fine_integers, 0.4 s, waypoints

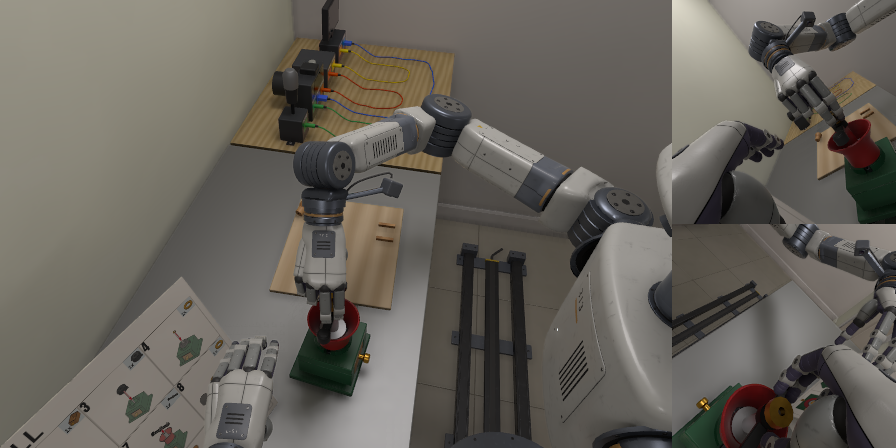R 488 -27 191, 0 0 -100, -21 98 0, 37, tips 15 21 124, 24 73 125, 6 73 125, -10 40 66, -21 39 60. L 539 149 203, 10 -56 -82, -15 81 -57, 96, tips 15 12 123, 21 -106 124, 4 -106 125, -13 -107 122, -28 -104 102. Base. Camera 375 409 835, 17 -67 -72, -97 -24 0
48775,-2674,19091,3241,-31233,37,3721,1484,2077,12403,2374,7323,12490,627,7274,12512,-968,4035,6625,-2133,3863,5955,53851,14890,20325,-2640,29326,-9243,9600,1509,1201,12308,2106,-10566,12423,400,-10620,12530,-1251,-10690,12154,-2811,-10438,10221,0,0,0

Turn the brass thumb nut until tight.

48824,-2537,19101,9401,-29953,48,2481,1489,2587,12402,2334,6731,12491,665,6423,12515,-970,4021,6576,-2113,3865,5961,53846,14954,20318,-2639,29324,-9267,9600,1509,1201,12308,2106,-10566,12423,400,-10619,12530,-1251,-10690,12154,-2812,-10438,10221,-2,7,1
